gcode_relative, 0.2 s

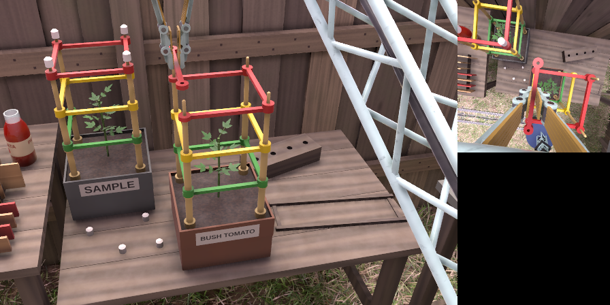R 726 -699 552, 0 0 -100, -85 -52 0, 10. Base. Camera 289 210 1000, 26 -77 -58, -95 -33 1

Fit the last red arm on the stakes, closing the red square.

G91 G1 X-5.6 Y10.8 Z-3.2 A0.0 B0.0 C0.2 S0.0
